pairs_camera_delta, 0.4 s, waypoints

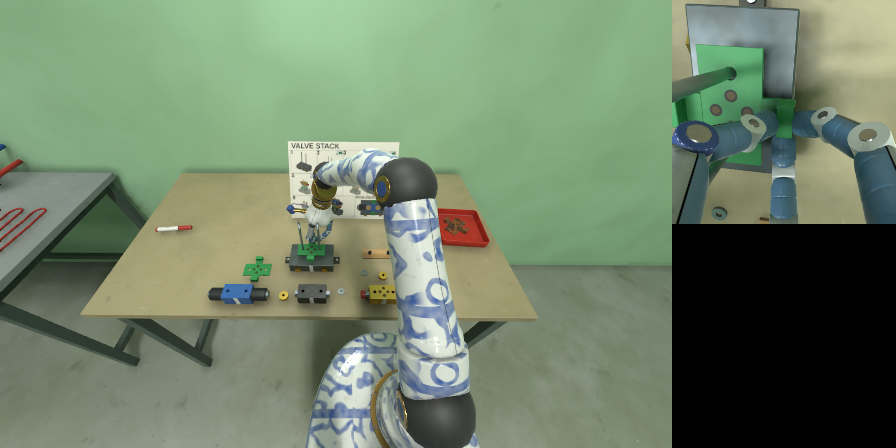R -73 48 834, -18 73 65, 45 -53 72, 7, tips 0 -12 145, 11 7 145, -8 4 145. Base. Head 0 48. Camera 732, 0 -67 -74

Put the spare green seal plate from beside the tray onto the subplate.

position x=+1 y=+16 z=+18 rotation rx=-0.3 ry=+0.3 rz=+0.6 grip=-7 thumb thumb_x=+0 thumb_y=+12 thumb_z=-6 index index_x=-14 index_y=-11 index_z=-10 middle middle_x=+9 middle_y=-5 middle_z=-5 | base forward=+0 left=+0 turn_left=+0.0
